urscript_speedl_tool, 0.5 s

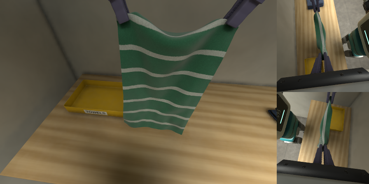R 201 50 272, -32 94 6, 10 -3 99, 8. L -34 49 297, 33 94 -1, -11 3 -99, 10. Base. Head 6 45. Camera 1370, 0 70 71, 100 0 0

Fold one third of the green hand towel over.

speedl(in_tool([-0.094, 0.091, -0.032, -0.22, -0.04, -0.04]), a=5) # right
rq_move(239) # right
speedl(in_tool([0.084, -0.095, 0.034, 0.21, -0.04, 0.10]), a=5) # left
rq_move(245) # left
set_base([0.000, 0.000, 0.000])
set_head([0.00, 0.00])
